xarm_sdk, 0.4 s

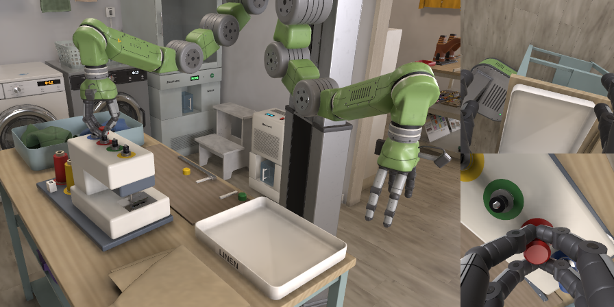R 608 64 1043, 0 0 -100, 96 -27 0, 0, tips 19 -6 146, 18 5 146, -18 7 146, -18 -4 145. L 47 587 998, 0 0 -100, 84 55 0, 126, tips 18 74 147, 18 -74 147, -18 -74 147, -18 74 147. Base. Camera 619 1169 1422, -31 -87 -39, -94 33 1
right.set_servo_cartesian([607.6, 64.0, 1042.8, -179.8, 0.2, 74.3])
right.set_gripper_position(0)
right.move_thumb(19.1, -6.2, 146.0)
right.move_index(18.4, 4.8, 145.9)
right.move_middle(-18.4, 6.8, 145.8)
right.move_ring(-18.4, -4.4, 145.5)
left.set_servo_cartesian([46.7, 587.0, 997.6, -179.9, 0.0, 123.2])
left.set_gripper_position(850)
left.move_thumb(18.4, 74.0, 146.6)
left.move_index(18.4, -74.1, 146.5)
left.move_middle(-18.4, -74.1, 146.5)
left.move_ring(-18.4, 74.1, 146.5)
base.move(0.0, 0.0, 0.0)

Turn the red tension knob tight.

right.set_servo_cartesian([608.2, 63.9, 1043.8, -180.2, 0.0, 72.1])
right.move_thumb(18.1, 0.9, 142.0)
right.move_index(18.4, -4.2, 140.9)
right.move_middle(-18.4, -3.2, 140.8)
right.move_ring(-18.4, 4.6, 140.5)
left.set_servo_cartesian([46.7, 587.1, 997.5, -180.0, 0.1, 123.2])
base.move(0.1, -0.1, 0.0)
